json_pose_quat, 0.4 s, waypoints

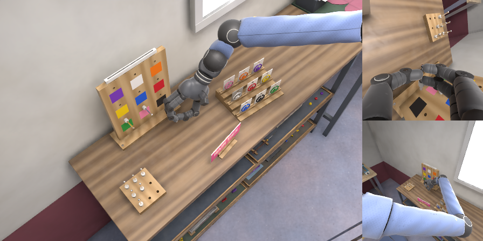R 779 -158 127, 22 60 -77, 51 60 62, 0, tips 0 -11 159, 15 10 161, -15 9 160. Base. Camera 340 300 1069, 37 -41 -83, -79 -61 -5
{"arm": {"position": [0.779, -0.158, 0.127], "rotation": [0.013, 0.288, 0.894, 0.342], "gripper": 0.000, "thumb": [0.000, -0.011, 0.159], "index": [0.015, 0.010, 0.161], "middle": [-0.015, 0.009, 0.160]}, "base": [0.000, 0.000, 0.000]}

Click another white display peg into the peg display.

{"arm": {"position": [0.822, -0.199, 0.118], "rotation": [0.041, 0.132, 0.971, 0.196], "thumb": [0.000, 0.001, 0.152], "index": [0.015, -0.001, 0.155], "middle": [-0.015, 0.000, 0.155]}}
